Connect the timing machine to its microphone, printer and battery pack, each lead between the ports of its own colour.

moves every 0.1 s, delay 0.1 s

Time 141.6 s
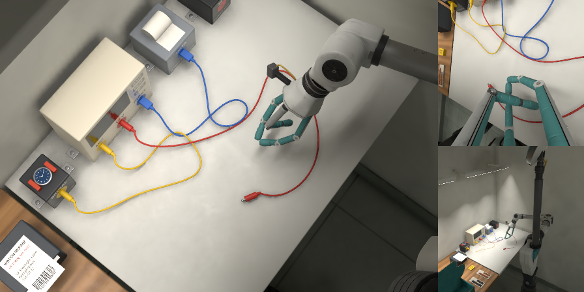C574 R522840353457587475576550542033t500554654i507498700m492501700e637773340

hold
hold
Ri501500500
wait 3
R503497485500502500500
R505496470500504500500
R508498454500506500500
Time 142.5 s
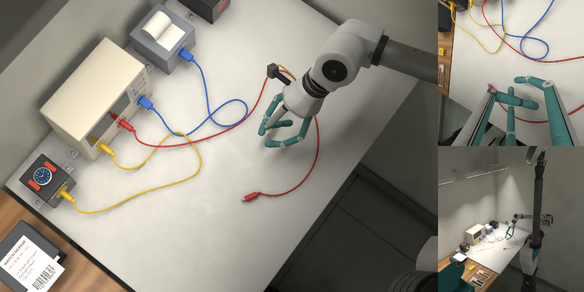C574 R522839353457587475576550542043t500554654i513508700m487507700e637773340

R509503445501506501500
R508512446501505500500
R507518452500504501500
R506522462500503500500
R505521472
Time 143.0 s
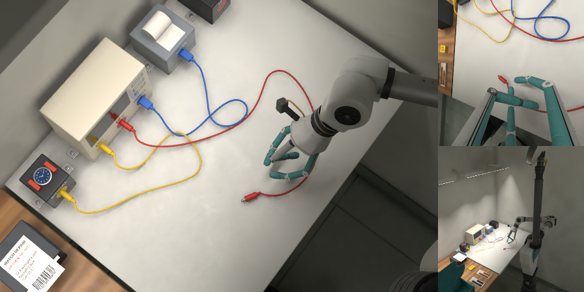C574 R525842335455587479579550537043t500554654i513508700m487507700e645775334

R503515483500501500500
hold
hold
R500500498
R500499498
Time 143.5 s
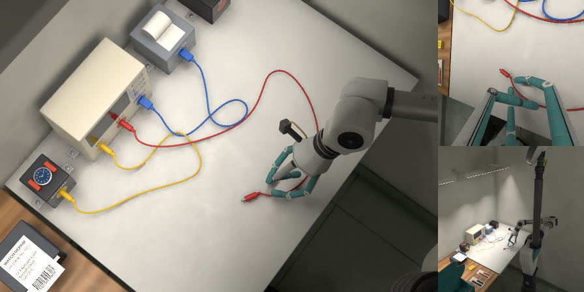C574 R526848328454587480579550535043t500554654i513508700m487507700e647775332

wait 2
R495502496
R489506495
R484511493
R482513493
R487514494
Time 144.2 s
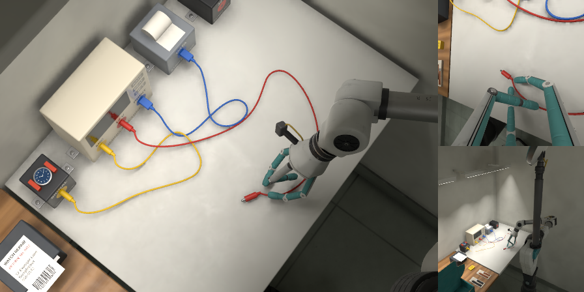C574 R523850327454587480579550535043t500554654i513508700m487507700e644774334

R492513495
hold
hold
R500502498i501501500m499502500
Ri501503501m498504501
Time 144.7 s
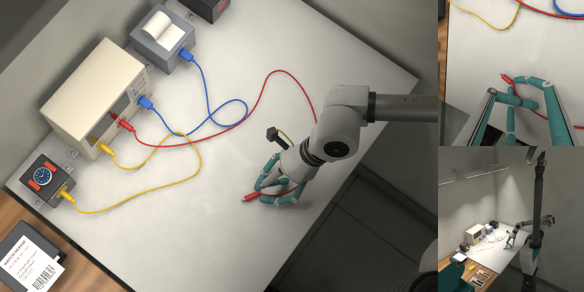C574 R520854326454587480579550535042t500554654i513506699m487506699e640774338

Ri501505501m497505501
Ri502506502m497507502
Ri487496498m512497498
Ri481493496m519493496
Ri484493497m516493497
Ri488500498m509499499
Ri488503498m507502500
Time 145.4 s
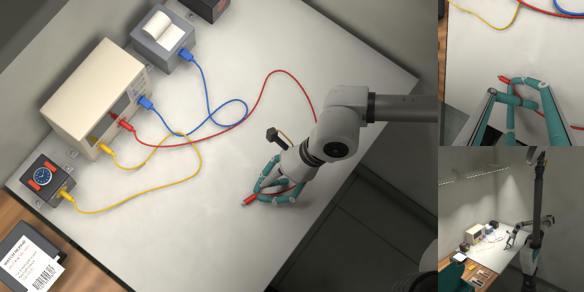C574 R520855326454587480579550535033t500554654i507501699m493502699e640774338

hold
Rm506502499
Rm505502499
hold
Rm504502500
Ri490502497
Rm503501500
hold
Rm502501500
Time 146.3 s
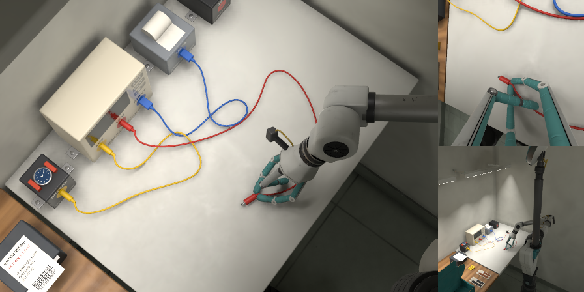C574 R520854326454586480579550535033t500554654i507502700m492503700e640774338

Ri491503498
Rm501501501
Ri492503498
R500499498m500502501
R500498498i493502498m499502501
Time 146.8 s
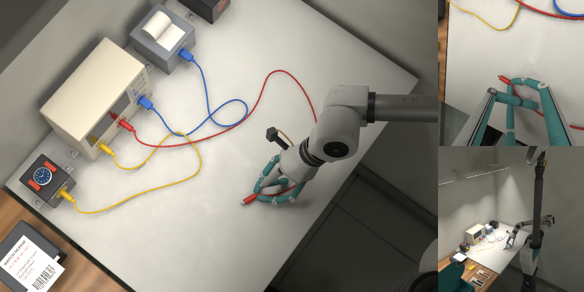C574 R520854326454586480579550535034t500554654i506502700m491503700e640774338

R500497498
R501495498i493501498
R501492498i492499499
R501488499i492498499m502500501
R500480503500501500500i491498499m505499501e505503495
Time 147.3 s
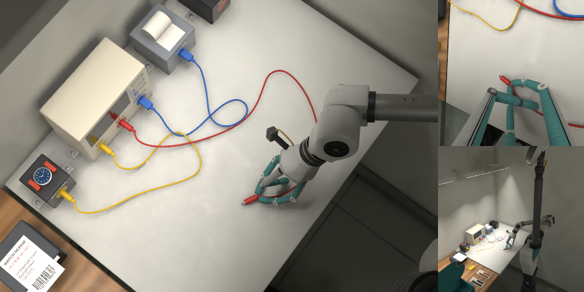C574 R520853326454587480579550535035t500554654i503504700m487505702e640774338

R500473510500503500500i492499499m505498500e506504495
R499467521500507500500i493501499m505498500
R499465533500511500500m505498500
R499472546500516500500i494501499
R499481556500520500500i494501500
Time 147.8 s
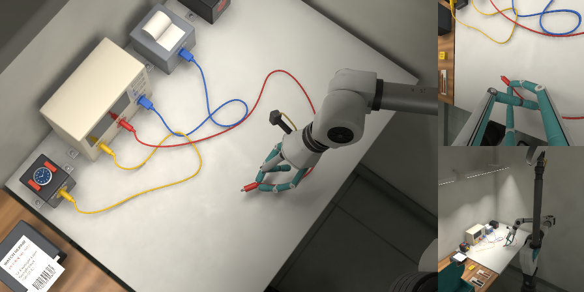C574 R519843333453587483582550529036t500554654i499503701m484506705e642774336

R499490562500523499500
R499496565500525499500
R498498566500526499500
R498499566501526500500
R498500566501526500500
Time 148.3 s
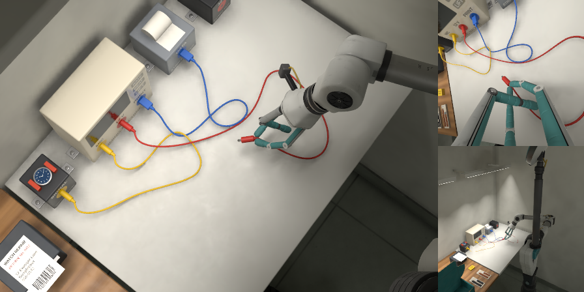C574 R519840359451587498587549502037t500554654i498503702m484506706e641773337

R498500566501525500500
R497500566501525500500
R497499566501525500500
R498499565501526499500
R498499565501526499500
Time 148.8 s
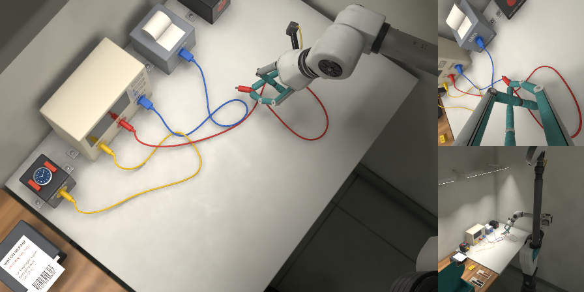C574 R518840387453587514583549473037t500554654i498504702m484506706e635772341

R497499565501526500500
R496500564501525500500e469493518
R496500560501523500500e467492517
R494501555501521500500e466491517
R490503546501518500500
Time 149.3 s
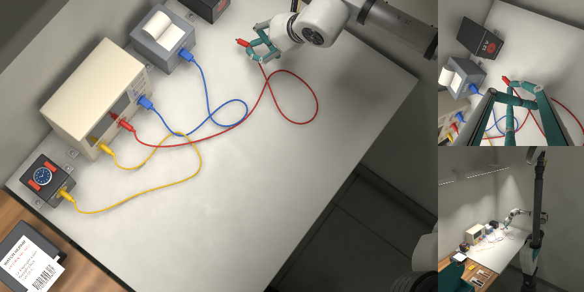C574 R517841413461587529570549447037t500554654i498504702m484506706e624769348

R487506537501515500500
R485508527501511499500
R486508518501507499500
R490506510501504500500
hold
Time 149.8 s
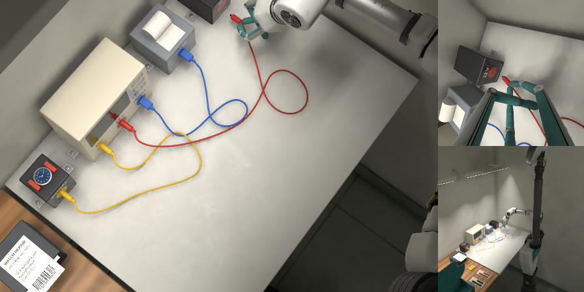C574 R512844427467588535560548436037t500554654i498504702m484506706e611767353

hold
hold
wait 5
R500498497
hold
hold
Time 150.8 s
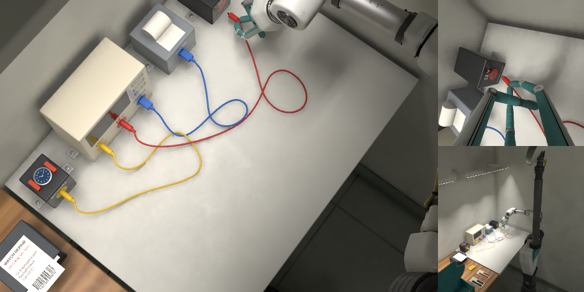C574 R511845428467587536559549436037t500554654i498504702m484506706e610767353

hold
Ri493500498m510497494
Ri490498497m515496493
Ri488497497
Ri488496497
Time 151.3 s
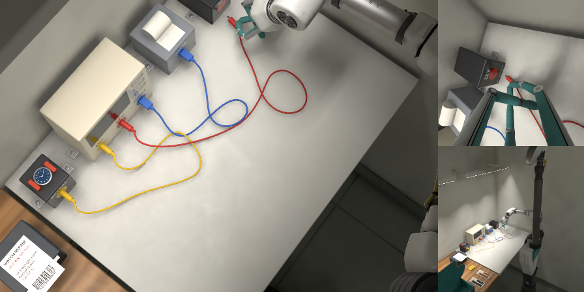C574 R511845428467587536559549436034t500554654i497503702m488504702e610767353

hold
hold
R501498498
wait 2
Ri514504498m501503496
Rm499504497
Ri514505498
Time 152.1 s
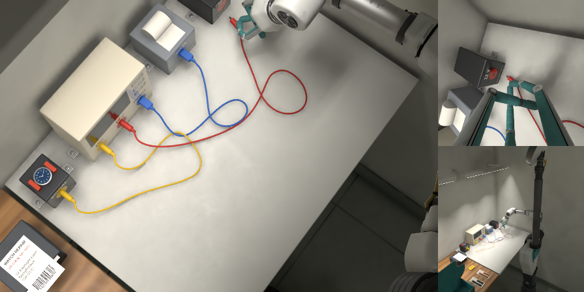C574 R511845428467587536559549436032t500554654i502503701m490505699e610767353

Ri508504499m497502501
hold
hold
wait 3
R498505497500502500500
R497512495500504500500
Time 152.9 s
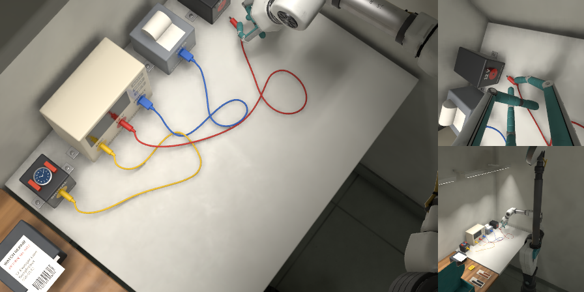C574 R511845428467587536559549436043t500554654i513508700m486508700e610767353

R496520494501505500500
R496522494501506501500
R497520495
R498516496
R499510497500501500500
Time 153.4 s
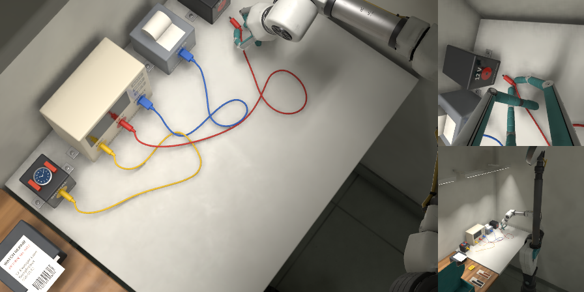C574 R510852426469587539554550433043t500554654i513508700m486508700e608768354

R500505498
hold
Ri501502500
Ri501503500m500502501
Ri501504500m500503501
Ri501505501m500504501
R501501499499500501500i501506501m499505501
R502502499499500502500i501506502m498505502
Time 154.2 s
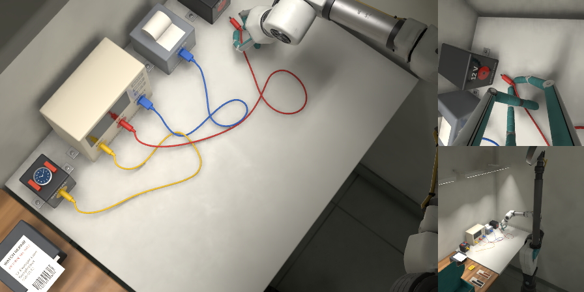C574 R510854426469587539554550432043t500554654i513507699m487507699e607769354

R502502499
R502502499499500501500
Ri500499501m499500500
Rm499499499
Ri501499501m498499499
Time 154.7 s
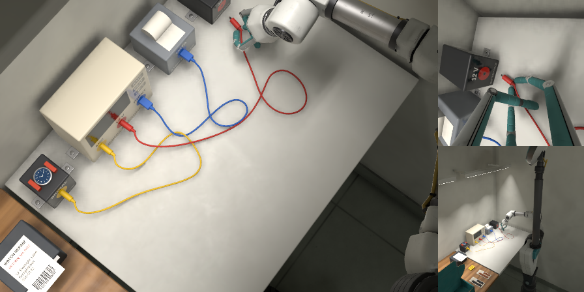C574 R510854426467586538553550432043t500554654i513508699m487508700e608769354

Ri502502501m498501499
R500501499i504505502
R500501498501500498500i505508502m499503502
R499502497503500496500i506510502m501503502
Ri507512503
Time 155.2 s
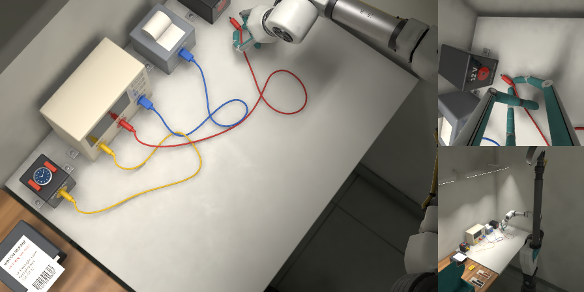C574 R510854426468587538553550432043t500554654i513506699m486507699e608769354

Ri507513503m501503503
R502503499501500498500
R502504499i504512503
Ri502510502m497503501
Ri501508502m496504500
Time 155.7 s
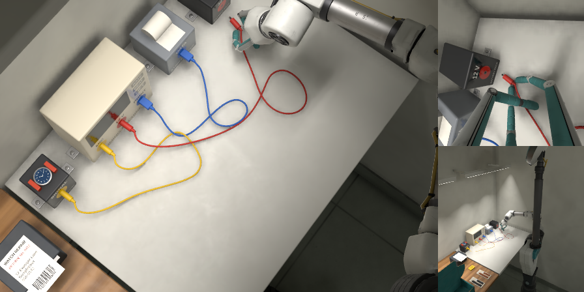C574 R509854426470586541555551433044t500554654i515510700m488507701e607768354

hold
R501504498501500497500
R500503497503500495500i499497500m500500499
Ri500495500
Ri500494499m501501499
Ri500498500m500504501
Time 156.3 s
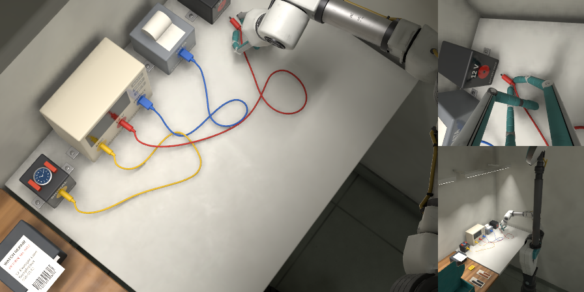C574 R509854426473586543557550434041t500554654i513505699m487505698e605768354

Ri500501500m499507503
Ri500503500m498509504
Ri500503500m497511505
Rm495512505
Rm494513504
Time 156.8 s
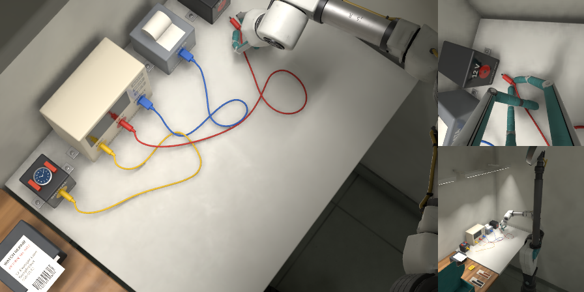C574 R509854426473586543557550434042t500554654i513507699m488507700e605768354

Rm492514503
R500499499500500500500m491514502
Rm489514501
Rm489514501
Rm489510501
Rm491506502
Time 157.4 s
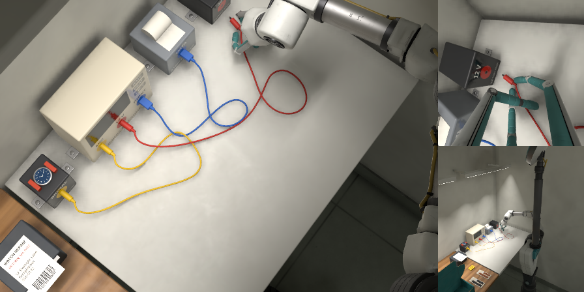C574 R509853426473586543556550434046t500554654i513507699m485512699e605768354

R502500498499500500500m494501503
R503499499497499503500m497496504
R505499500495498505500m500493505
Rm504491503
R503500500m507494500
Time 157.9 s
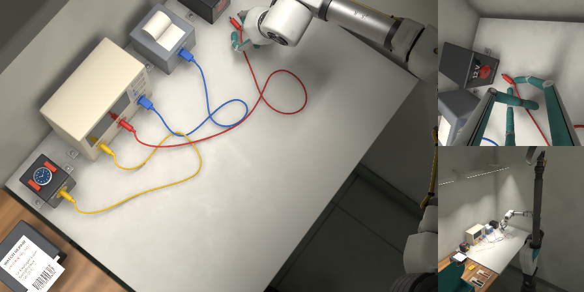C574 R509853426470587540555550433045t500554654i513507699m483506703e607768354

R501502499m510499496
R500503498m503504496
R500504498m498505498
R500504498i501502501m495504500
Ri501504502m495504501
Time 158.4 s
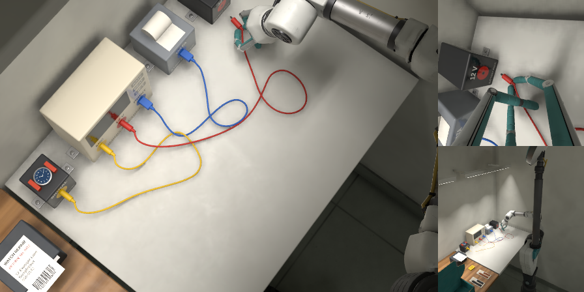C574 R510854426468587539555550433039t500554654i513506698m490505699e608769354

Ri502507503m492506502
Ri503509504m490509502
Ri504511504m488511503
Ri504512504m489511503
Ri505513504m492510504
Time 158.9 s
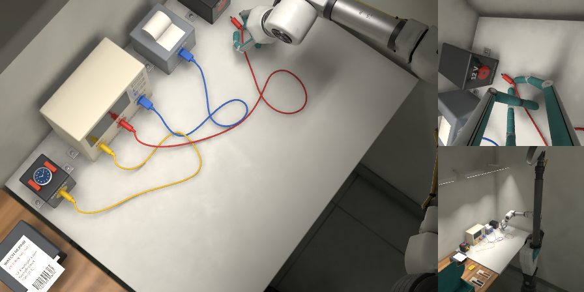C574 R510854426468586539555550433044t500554654i513507700m484509699e607769354

R501504498i505513503m495508504
R501502498499499499500
R502501499500498499500
R503501500
hold
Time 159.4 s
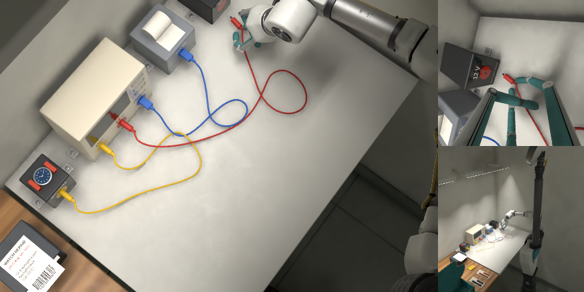C574 R509853427468586538556550434047t500554654i513511701m484511701e607769354

R503503499i500495498m504495498
R503505498i500490496m508492495
R502505499i501487495m510490494
R501502499i501494498m508493495
Ri500503502m499501501
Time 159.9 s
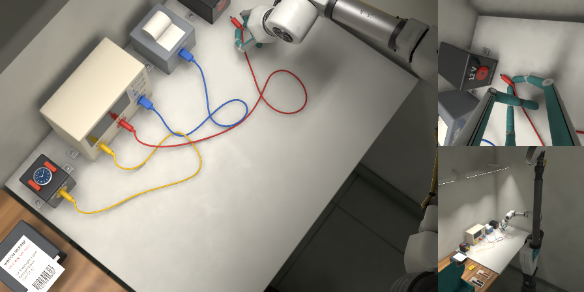C574 R510855427468587538556550434037t500554654i513500696m492502696e608769354

Ri500507503m495505504
Ri499506502m494506504
Ri499510503m496505503
Ri500513503m493507503
R500499498i500516503m491510503
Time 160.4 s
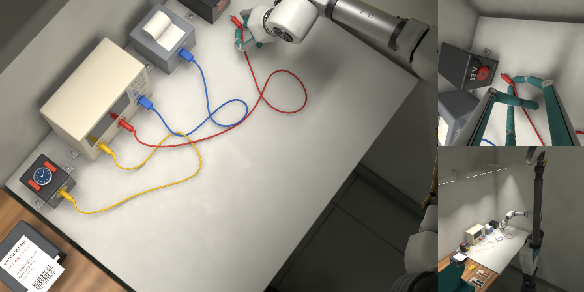C574 R510854427468586539556550434040t500554654i513505699m489505699e608769354

Ri501517502m490511503
Ri502515502m491510503
Ri505512501m494506502
Ri507507501m497503501
R502502498
R502499498
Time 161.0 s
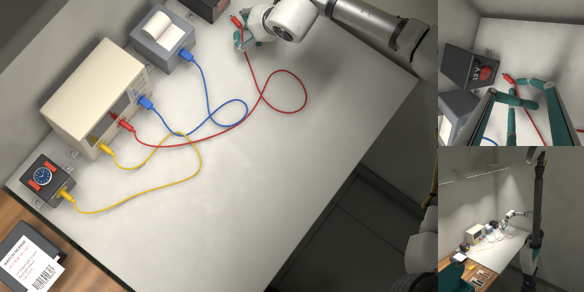C574 R510853427468586539556551434047t500554654i512513699m484511700e608769354

R502496499
R502494499500501500500i500494500m504496499
R502493499499502500500i499487500m507492498
Ri497485499m506494498
Ri499497500m501499500
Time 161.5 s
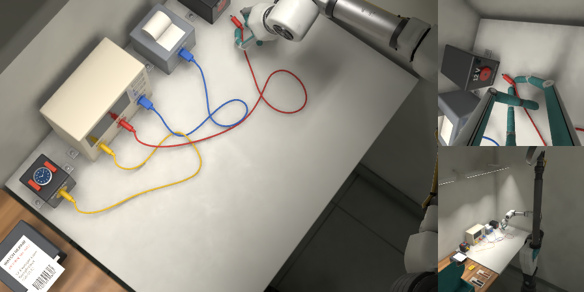C574 R510852427468587538556550434041t500554654i514504700m488506699e608769353

Ri500505500m498502501
hold
Ri500504500
hold
Rm500501500
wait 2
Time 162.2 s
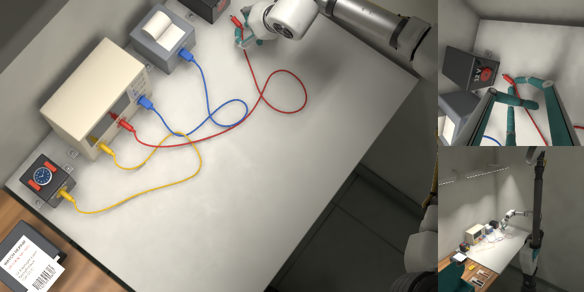C574 R510852427468587538555549433043t500554654i513508700m487508700e608769354

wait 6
R500500499
R500503499501500500500
R500505499
R500506499
R500504499
R500503499
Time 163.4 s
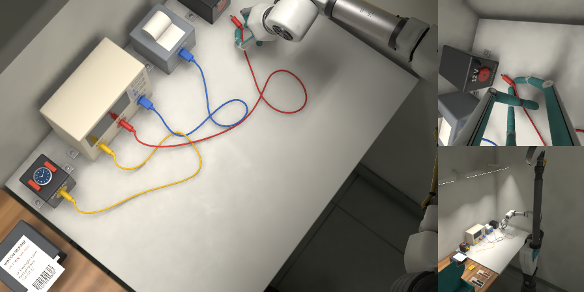C574 R510854427469587539555550433043t500554654i513508700m487508700e608769354

Ri501500500
Rm499501500
Ri502501501m498502500
Rm497503500
Ri503502501m497504501
Ri503503502
Ri504504502m497504502
hold
Ri487493497m513492497
R501501498i475486488m526485489
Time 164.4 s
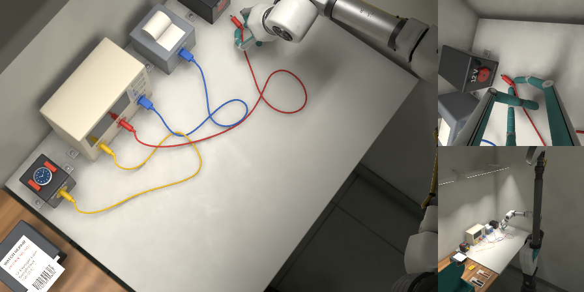C574 R510854428468586539555550433043t500554654i513507700m487508699e608769354

hold
Ri481494491m519493492
Ri482501494m517499494
Ri483502495
hold
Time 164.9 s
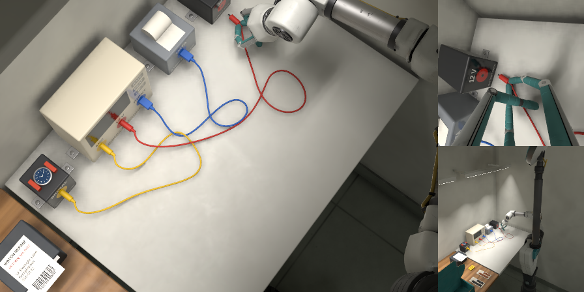C574 R511855428469587539555550433032t500554654i507497696m493498697e608769354

Rm517497493
hold
hold
R500497498
R500496498
R501494498
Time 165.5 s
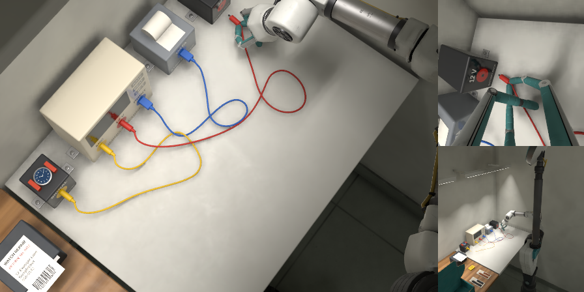C574 R510855428469587539555550433032t500554654i507498696m493499697e608769354

R501493497
R502491497
R502489497501500501500
R502486498503496503500
R502483498505492505500
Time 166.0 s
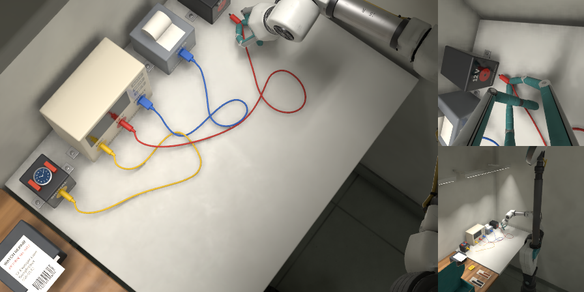C574 R511852427468586539555550433032t500554654i507498696m493499697e609769353

R502482498506489506500
R502483499506489506500
R502488498504491504500
hold
hold
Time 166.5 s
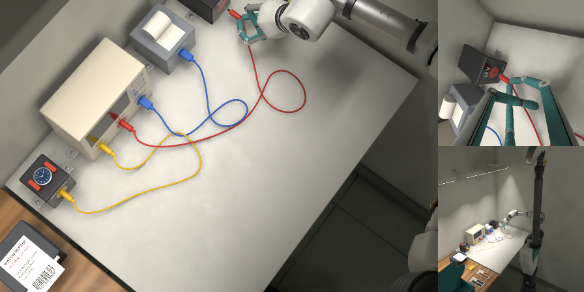C574 R511846427458581540559558444032t500554654i507498696m493499697e616770351

R500497498
hold
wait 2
R497498500
R495498502
R492497503499500499500
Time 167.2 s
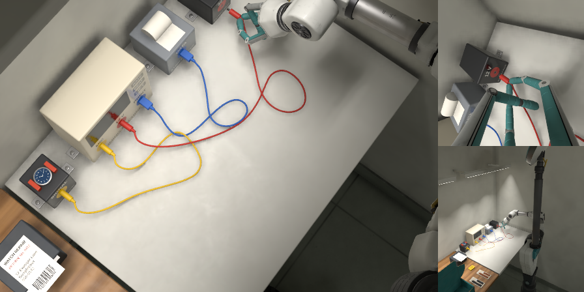C574 R511846428457581540560559445032t500554654i507498696m493499697e616770351

R492497503
R493497502
R495498502
R496498502
R496498501
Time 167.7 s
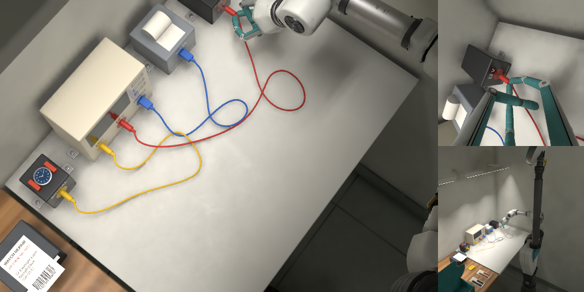C574 R508846429457582539560558445032t500554654i507498696m493499697e613769352

R496497501
R496497501
R497497501
hold
hold
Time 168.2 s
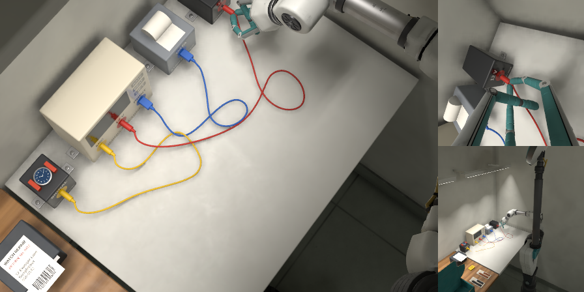C574 R507845430458582539560557445032t500554654i507500697m493501697e611769353

hold
R497497500501497500500
R496497502501495500500
R495496503501493500500
R495497504500492500500
hold
